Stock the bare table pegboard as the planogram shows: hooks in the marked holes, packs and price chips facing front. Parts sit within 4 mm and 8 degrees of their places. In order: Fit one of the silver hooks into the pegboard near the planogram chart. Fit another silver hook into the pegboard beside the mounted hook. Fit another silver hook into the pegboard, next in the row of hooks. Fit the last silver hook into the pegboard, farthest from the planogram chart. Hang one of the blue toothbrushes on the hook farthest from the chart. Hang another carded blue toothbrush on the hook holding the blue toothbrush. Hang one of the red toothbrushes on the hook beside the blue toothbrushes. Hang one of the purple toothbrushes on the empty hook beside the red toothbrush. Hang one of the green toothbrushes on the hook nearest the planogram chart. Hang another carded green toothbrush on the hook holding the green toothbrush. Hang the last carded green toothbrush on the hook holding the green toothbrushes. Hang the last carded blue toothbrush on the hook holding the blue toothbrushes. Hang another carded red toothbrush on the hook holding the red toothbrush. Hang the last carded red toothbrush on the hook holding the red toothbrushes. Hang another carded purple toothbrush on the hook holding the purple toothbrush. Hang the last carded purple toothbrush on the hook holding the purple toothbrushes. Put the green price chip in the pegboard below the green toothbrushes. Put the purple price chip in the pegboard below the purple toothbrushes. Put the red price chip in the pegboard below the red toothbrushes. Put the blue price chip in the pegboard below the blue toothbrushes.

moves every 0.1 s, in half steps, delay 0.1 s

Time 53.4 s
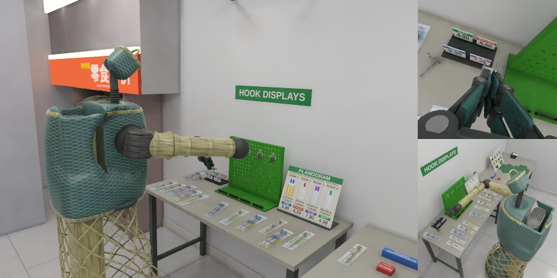C513 R506666764542581540570499428002e539603637

R563438417503502495500e534468398
R564440418503502495500
R569440418502504497500
R571440422502502497500
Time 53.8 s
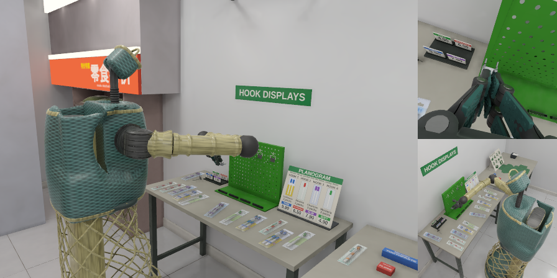C513 R521651744546579542569499427002e548592609

R575438430503502495500
R578438437503502495500e509476407
R580440455502502497500
R579448475502502497500
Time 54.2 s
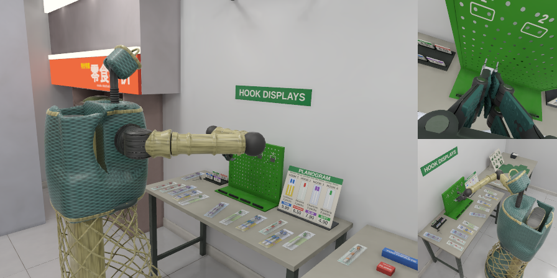C513 R538637729548576543568499426002e550586589

R563458499
R546470514501502498500
R528484516
R514492512
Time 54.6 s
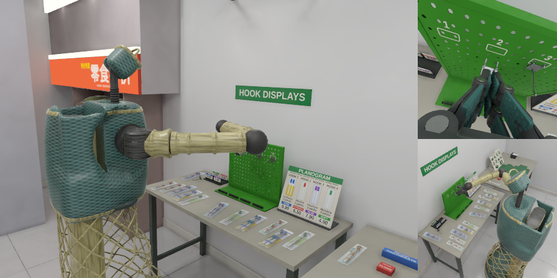C513 R550630728549575544567499426002e550583587

hold
hold
hold
R500500500
hold
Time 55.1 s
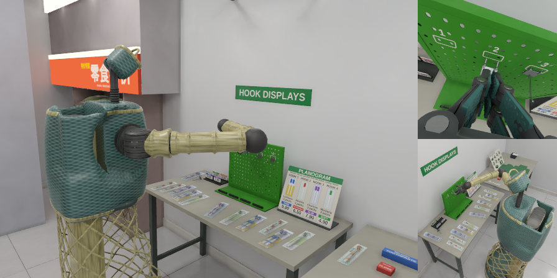C513 R552629730550575544567499425002e550582588

R502500501
R502500504502498501500
R506498506
R507498507
R507496507
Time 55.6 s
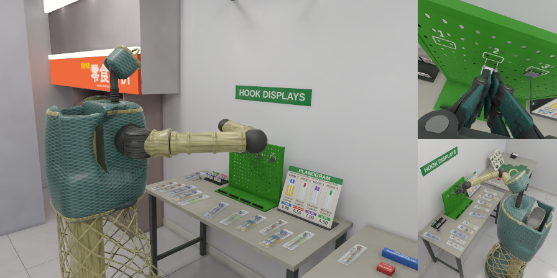C513 R553629731549575545567500426002e550582588

R504496508
R504496508
R507496507
R506496506
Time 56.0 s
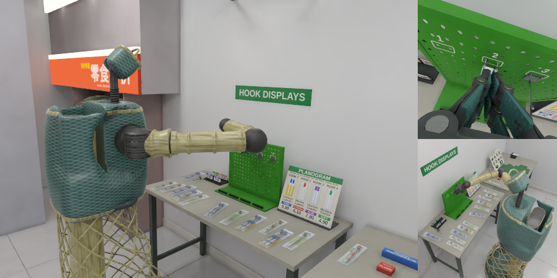C513 R554628732549575545567500426002e550582589

R502496504
R501498503
hold
hold
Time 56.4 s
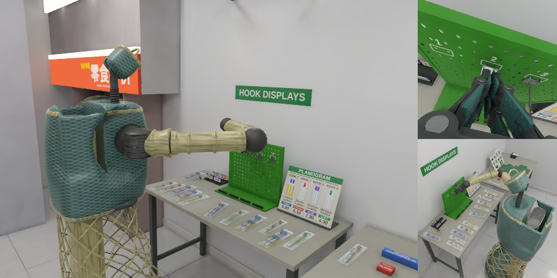C513 R555627733549575545567500426002e550582589

R498504499504498493500
R498508499511498488500
R497512498519500479500
R498518496526500472500
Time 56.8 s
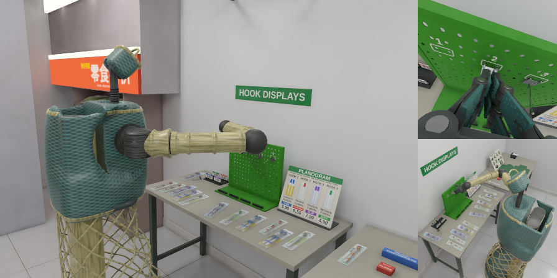C513 R555629733555567550568499426002e550585587

R498522496528500468500
R498522499529500467500e498568477
R499522502529500467500
R502524501532500466500
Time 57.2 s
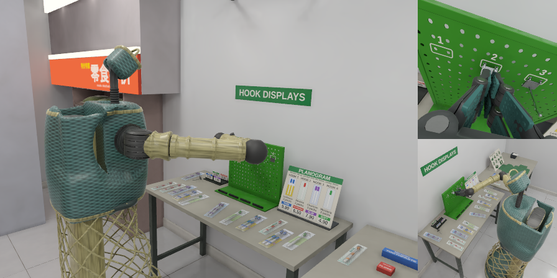C513 R555633732567544561568499426002e550594583

R503522502532498466500
R503522502529498467500
R505522503529500467500
R506522506532500466500
